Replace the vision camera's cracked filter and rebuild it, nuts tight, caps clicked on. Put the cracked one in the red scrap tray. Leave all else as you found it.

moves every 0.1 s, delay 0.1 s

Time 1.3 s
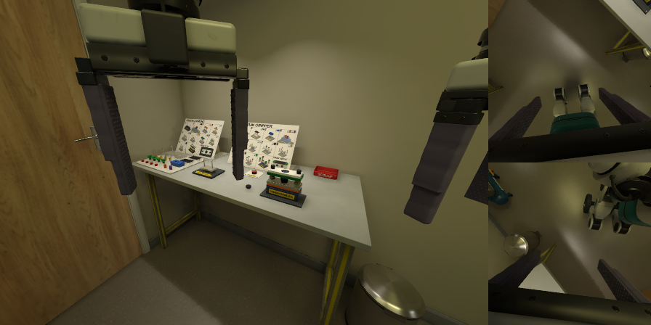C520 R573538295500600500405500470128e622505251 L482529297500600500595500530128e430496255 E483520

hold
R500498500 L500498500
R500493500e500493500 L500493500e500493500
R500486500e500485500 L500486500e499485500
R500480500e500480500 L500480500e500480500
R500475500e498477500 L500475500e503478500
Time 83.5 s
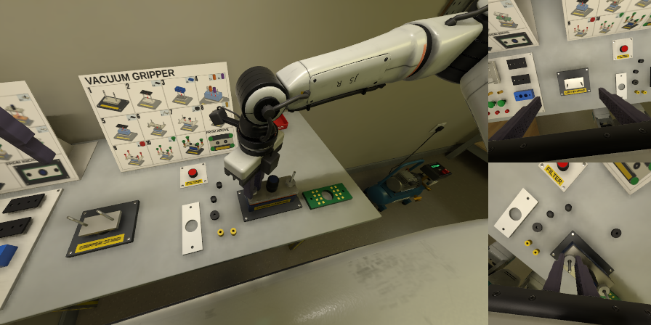C551 R507598299500600500557500582023e580518310 L401555286500600500597500525128e372513222 E486551

R500500500500444500500
R500500500500444500500
R500500500500444500500e501504501
R501500500500444500500
R501500500500444500500
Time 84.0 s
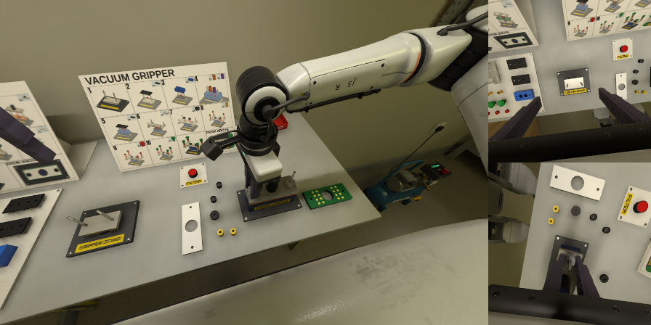C551 R507598299500600500455500589023e580521310 L401555286500600500597500525128e372513222 E486551

R501500500500444500500e500503500
R501500500500444500500
R501500500500444500500
R501499500500444500500
R501498500500444500500e500502500
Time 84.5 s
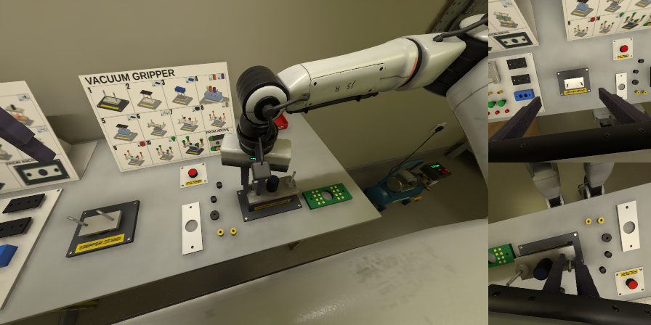C551 R507598299500600500400500503023e581523311 L401555286500600500597500525128e372513222 E486551

R501497500500444500500
R501496500500444500500
R501495500500444500500
R501497500500448500500e500500500
R500499500501468500500
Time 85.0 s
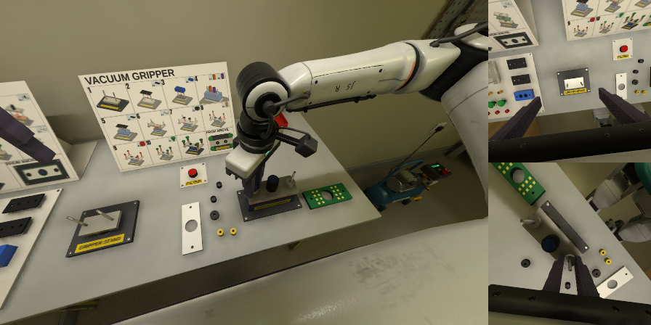C551 R507597300500600500441500419023e581525311 L401555286500600500597500525128e372513222 E486551

R500500500501489500500
hold
hold
R500492500500506500500
R500481500500515500500
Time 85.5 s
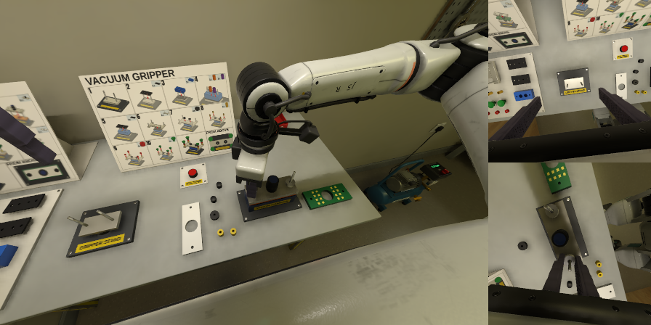C551 R507597299500600500477500403023e581525311 L401555286500600500597500525128e372513222 E486551

R500469500500530500500
R499462500499543500500
R492467501499547500500e492476496
R483478504500546500500e483478498
R473493506500549500500e474484501
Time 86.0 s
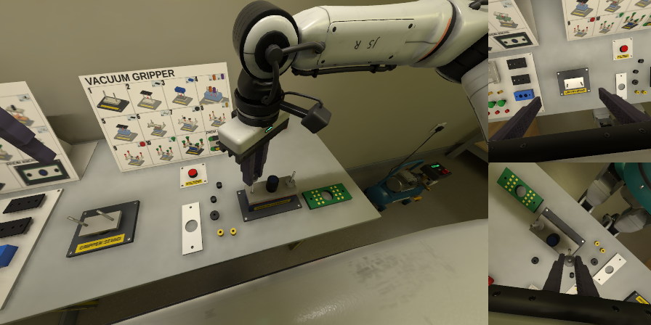C551 R505581300500600500425500434023e580516309 L401555286500600500597500525128e371513222 E486551

R467506508500554500500e468491503
R470518508500557500500e471497503
R477527506500557501500e478502502
R484535504501557501500e484506503
R490540502501557501500e487508503
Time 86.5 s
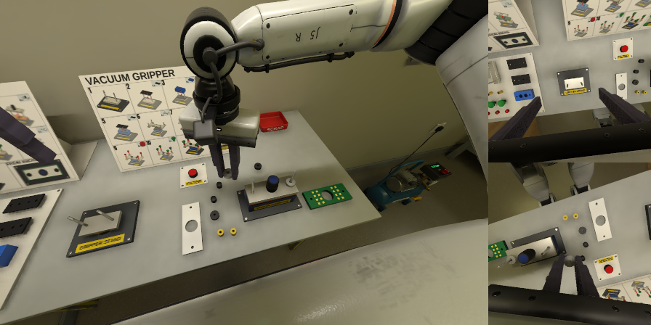C551 R491586303501600500405501530023e565511310 L401555286500600500597500525128e372513222 E486551

R495544501501556501500
R499544501500552501500
R500535500500536501500
R501524499500518501500
R501512499501507500500
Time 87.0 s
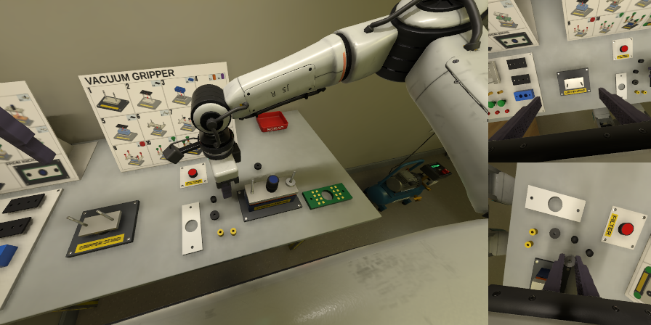C551 R488608304500600500470500595023e559518312 L401555286500600500597500525128e372513222 E486551

hold
R500500500500500500500
hold
R500501500
R500506500
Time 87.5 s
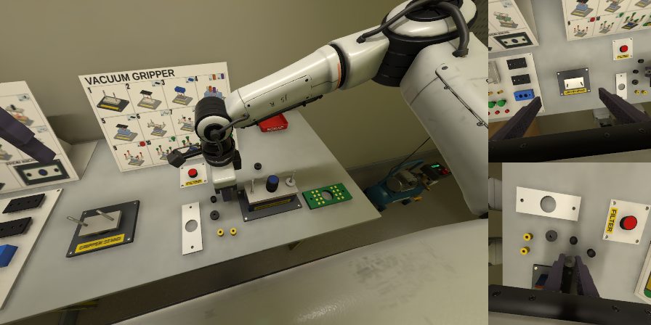C551 R488612304500600500476500597023e558519312 L401555286500600500597500525128e372513222 E486551

R500512500
R500513500
R500511500500500500515
hold
hold
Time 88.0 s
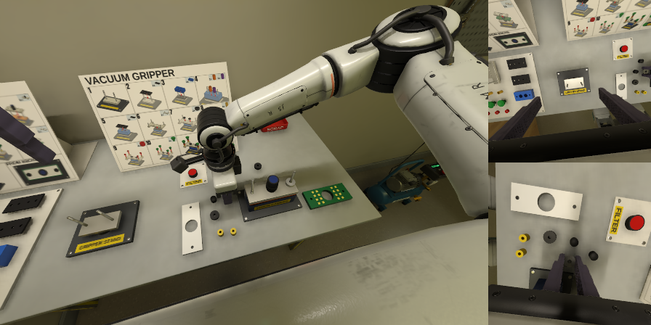C551 R488617304500600500476500597023e557522313 L401555286500600500597500525128e372513222 E486551

hold
hold
hold
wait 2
R500490500500501500500
R500478501500505500500
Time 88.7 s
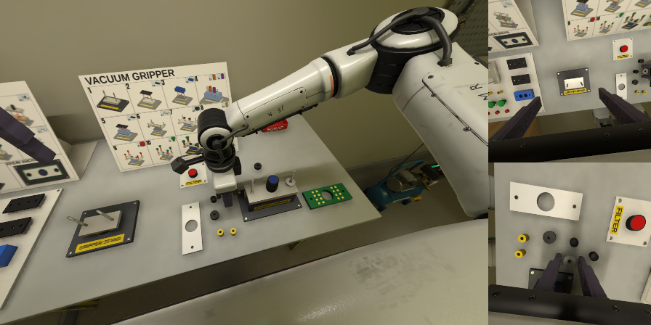C551 R488617304500600500476500597038e557522313 L401555286500600500597500525128e372513222 E486551

R500464500500523500500e505477495
R500454500500543500500e506469492
R502449500500553500500e508466489
R507450500499556500500e511466487
R515457500499557500500
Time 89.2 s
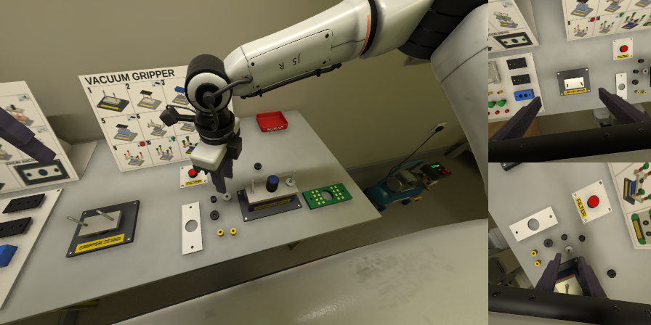C551 R488596304500600501531500595038e561509309 L401555286500600500597500525128e372513222 E486551

R523466501500557500500
R532476502500557499500
R540484502499557499500e537481482
R548491502499557500500e544485479
R554497502500557500500e549491476
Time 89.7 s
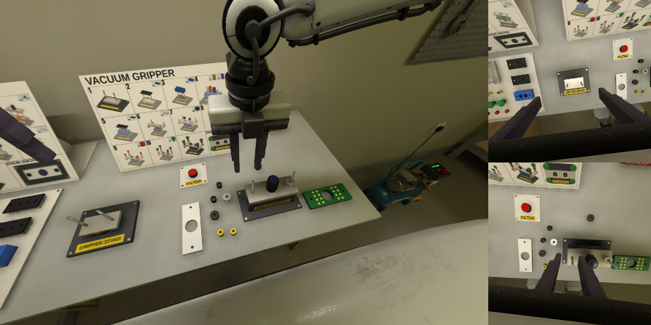C551 R506579305499600500600501504038e577495301 L401555286500600500597500525128e372513222 E486551

R555500502500556499500e548497475
R552502502499552499500e544502475
R540509502499539499500e533508484
R526518502499525499500e521517497
R513527501500513498500e508518507
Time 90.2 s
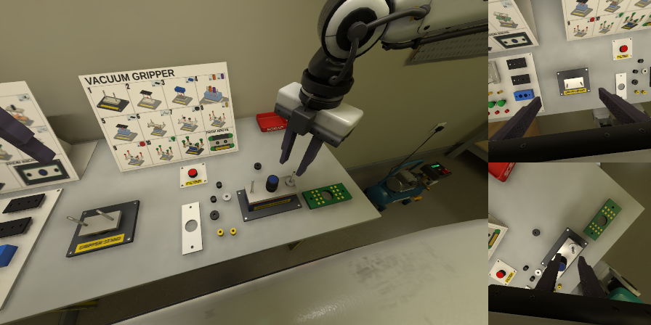C551 R531581306498600500565501424038e602495288 L401555286500600500597500525128e371513222 E486551

R504532500e500518513
R500532500e498521515
R500528500e498516511
R500521500e498508506
R500514500500500500462e498504504
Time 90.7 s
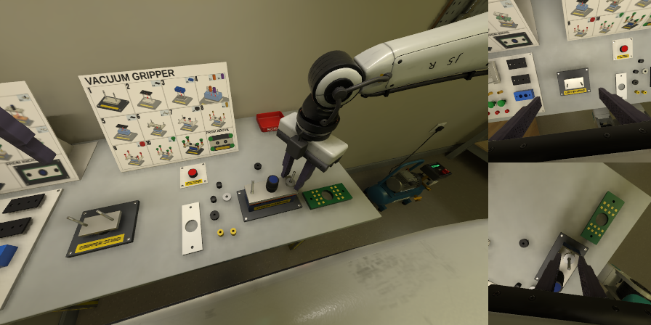C551 R533597306500600500559500419038e604505294 L401555286500600500597500525128e371513222 E486551

R500507500
hold
hold
hold
hold
R500500500500476500500
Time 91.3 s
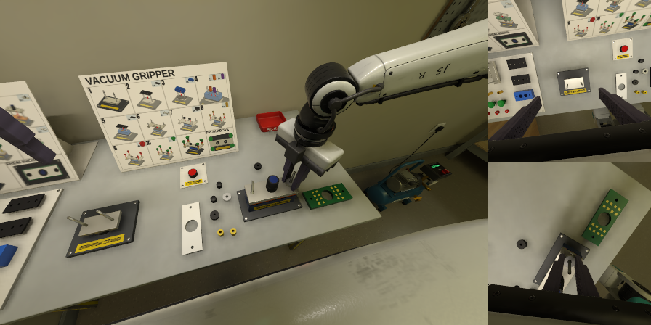C551 R533600306500600500559500419023e603506295 L401555286500600500597500525128e372513222 E486551

R500500500500451500500
R500500500500444500500e503505501
R500500500500444500500
R501500499500444500500
R501500499500444500500e502505500
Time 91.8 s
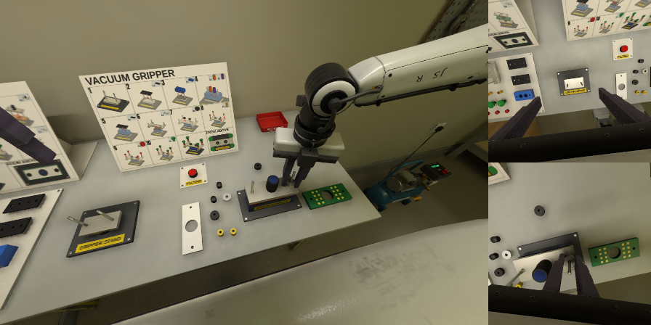C551 R533600306500600500600500497023e604509296 L401555286500600500597500525128e372513222 E486551

R501500499500443500500
R501500499500443500500
R501500500500444500500e502503500
R501500500500444500500
R501500500500443500500
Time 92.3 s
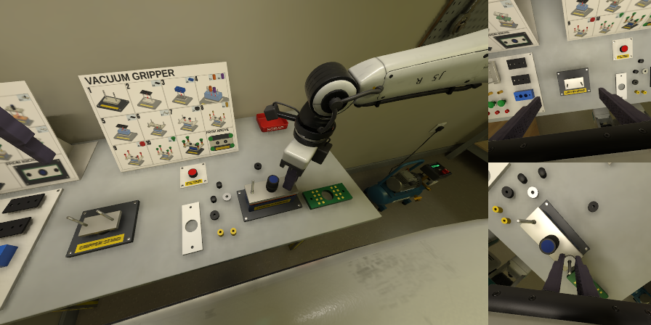C551 R533599306500600500550500587023e605512296 L401555286500600500597500525128e372513222 E486551

R501500500500443500500e503504500
R501500500500444500500
R501500500500444500500
R501500500500444500500e501503500
R501500500500443500500
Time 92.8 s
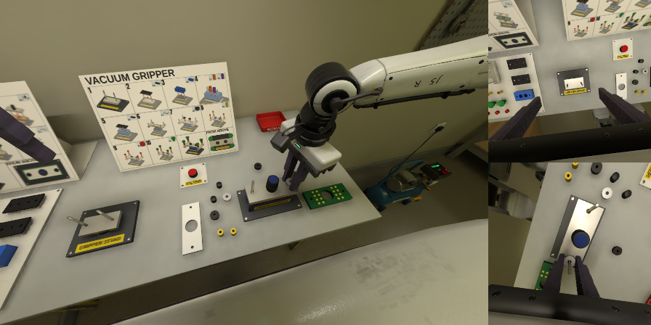C551 R533599306500600500447500585023e606515296 L401555286500600500597500525128e372513222 E486551

R501500500500443500500
R501500500500444500500e502502500
R501500500500444500500
R501500500500443500500
R501500500500443500500e501502500
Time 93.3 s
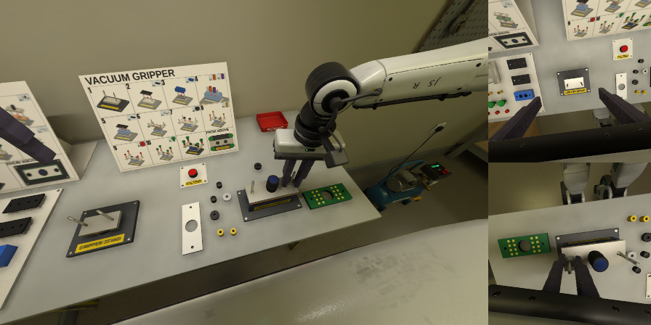C551 R533599306500600500400500492023e607517297 L401555286500600500597500525128e372513222 E486551

R501500500500444500500
R500500500500444500500
R500500500500448500514e502501500
R500500500500468500512
R500500500500489500500
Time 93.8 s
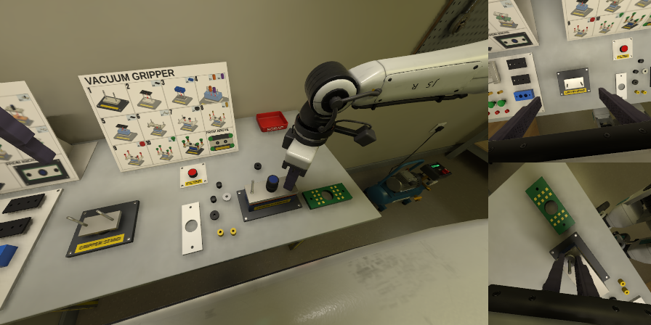C551 R533599306500600500453500412023e607518297 L401555286500600500597500525128e372513222 E486551

hold
hold
hold
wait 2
R500500500500523500500
R500500500500547500500
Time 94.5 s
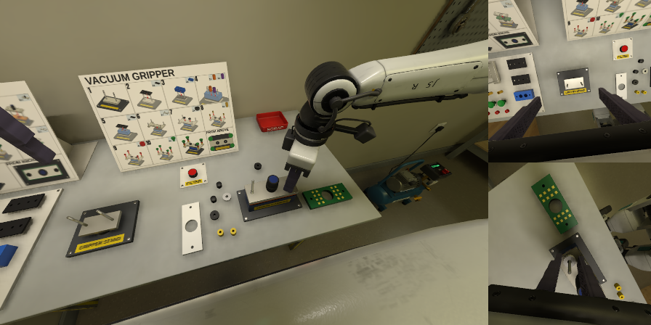C551 R533599306500600500457500410035e607518297 L401555286500600500597500525128e372513222 E486551

R500500500500554500500e500496499
R500500500500555500500
R500499500500555500500
R500500500500555500500e500496499
R500500500500555500500
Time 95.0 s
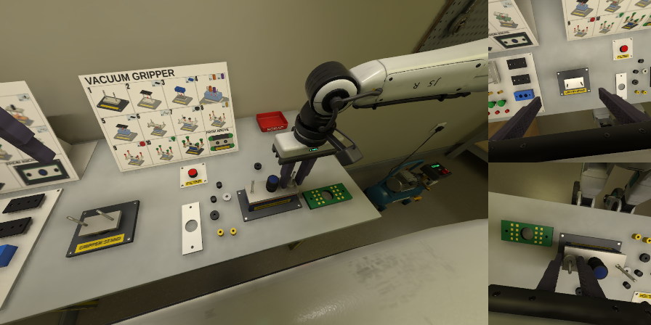C551 R533599306500600500401500486035e607517297 L401555286500600500597500525128e372513222 E486551

R500500500500555500500
R500500500500555500500e499495499
R500500500500555500500
R500500500500555500500
R500500500500555500500e500495499
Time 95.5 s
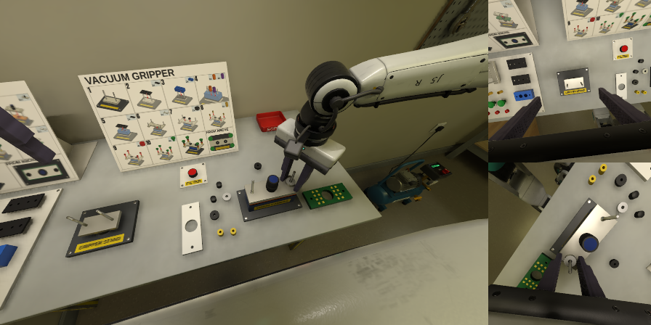C551 R533599306500600500439500579035e606515296 L401555286500600500597500525128e372513222 E486551

R500500501500555500500
R500500500500555500500
R500500500500555500500e499495499
R500500500501555500500
R500500500501555500500
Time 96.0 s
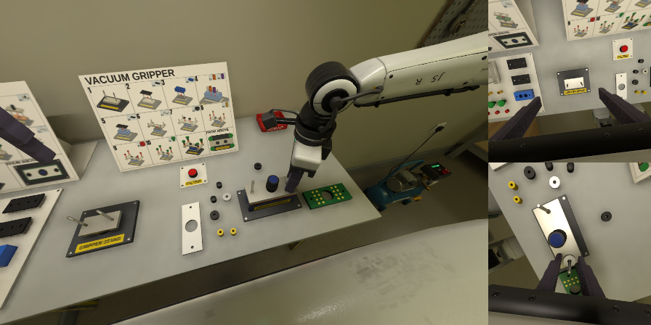C551 R533599306500600500539500592035e605513296 L401555286500600500597500525128e372513222 E486551

R500500500500555500500e498494499
R500500500500555500500
R500500500500554500500
R500500500500554500500e497494499
R500500500500555500500
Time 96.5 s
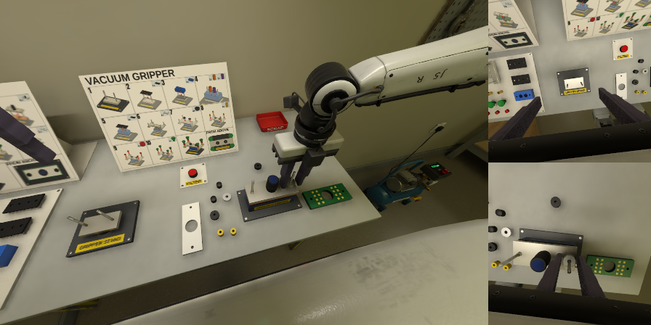C551 R533599306500600500599500511035e605510296 L401555286500600500597500525128e372513222 E486551

R500500500500555500500
R500500500500555500500e498493498
R500500500500555500500
R500499500500551500465
R500500500500532500500
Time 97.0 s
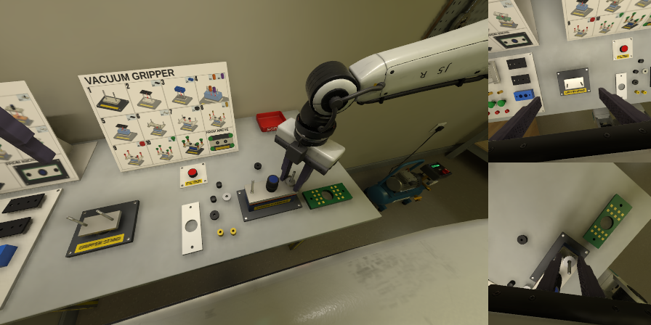C551 R533599306500600500559500419035e603506295 L401555286500600500597500525128e372513222 E486551

hold
hold
hold
R500500500500500500500
R500500500500496500500
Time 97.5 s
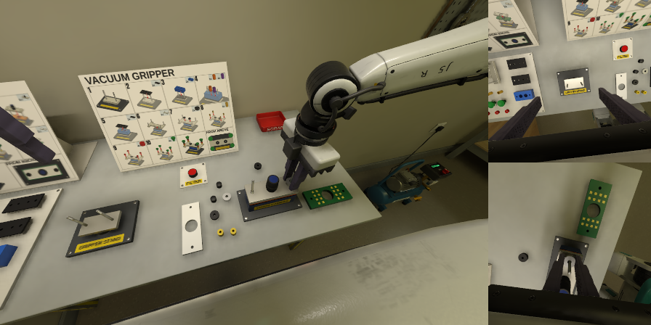C551 R533599306500600500534500406023e603506295 L401555286500600500597500525128e372513222 E486551

R500500500500476500500e499501501
R500500500500456500500
R500500500500447500500
R500500499500445500500e501504501
R500500499500445500500
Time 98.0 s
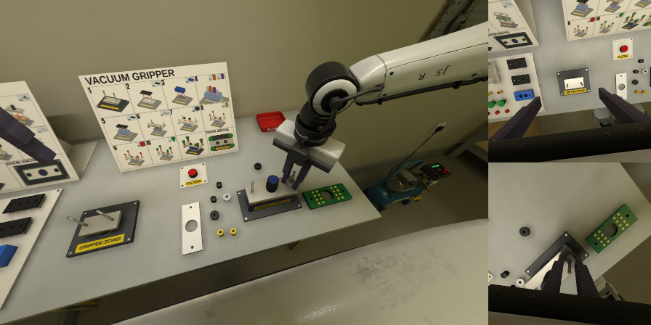C551 R533599306500600500585500447023e604508295 L401555286500600500597500525128e372513222 E486551

R500500499500445500500
R500500499500445500500e502505501
R501500499500445500500
R501500499500445500500
R501500499500445500500e502504500
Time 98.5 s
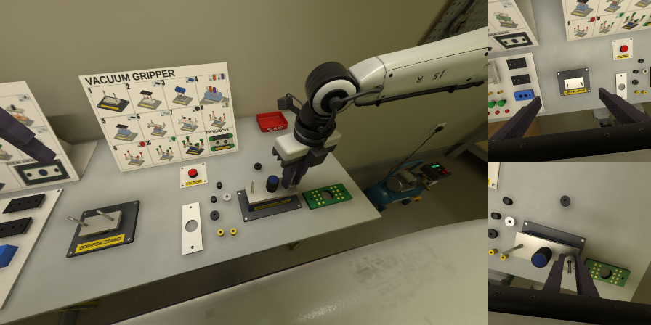C551 R533599306500600500588500548023e605511296 L401555286500600500597500525128e372513222 E486551

R501500499500445500500
R501500499500445500500
R501500500500445500500e502503500
R502500500500445500500
R502500500500445500500
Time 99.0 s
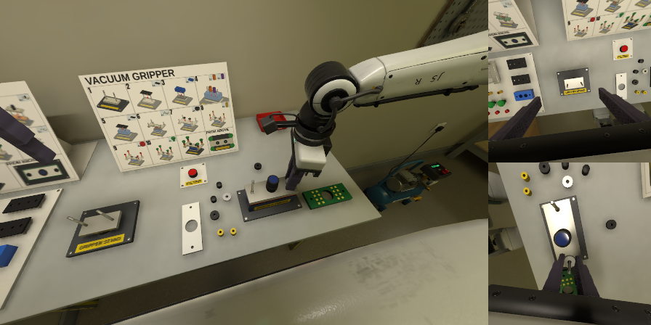C551 R533599306500600500501500600023e605513296 L401555286500600500597500525128e372513222 E486551

R502500500500445500500e501503500
R501500500500445500500
R501500500500445500500
R501500501500445500500e502504500
R501500501500445500500
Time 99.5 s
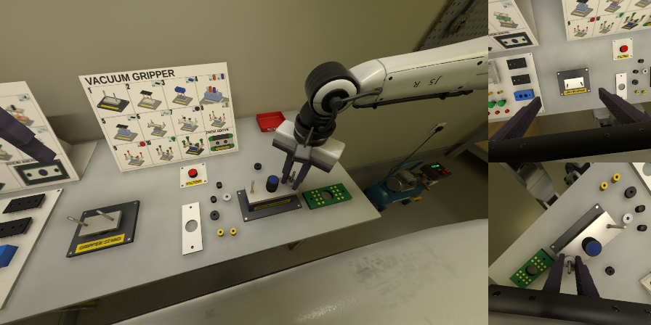C551 R533599306500600500414500550023e606516297 L401555286500600500597500525128e372513222 E486551

R501500501500445500500
R501500501500445500500e501502500
R501500501500445500500
R500500501500445500500
R500500501500445500500e500502501
